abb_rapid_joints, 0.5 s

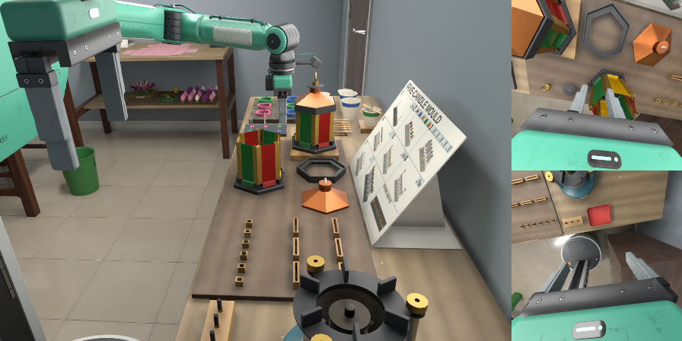R joints 125 67 -101 129 -67 98 -118, 404 -296 433, 0 0 -100, 0 -100 0, 110. L joints 64 64 -69 97 79 -88 32, 577 430 188, 0 -1 -100, 3 -100 1, 36. Torso joints 732. Base. Camera 594 -660 575, -8 89 -45, 100 7 -3
T_ROB_R: MoveAbsJ [124.5,67.4,-101.4,129.5,-66.8,97.6,-117.7], vmax, fine, tool0;
T_ROB_R: g_MoveTo 110.0;
T_ROB_L: MoveAbsJ [63.6,64.2,-69.1,96.5,78.7,-87.6,32.0], vmax, fine, tool0;
T_ROB_L: g_MoveTo 35.8;
Set_torso [732.1];
Set_base [0.0,0.0,0.0];

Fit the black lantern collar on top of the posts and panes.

T_ROB_R: MoveAbsJ [124.6,67.5,-101.4,129.6,-66.8,97.6,-117.7], vmax, fine, tool0;
T_ROB_L: MoveAbsJ [58.6,55.1,-70.1,78.4,74.3,-79.7,72.0], vmax, fine, tool0;
Set_base [0.0,0.1,0.0];
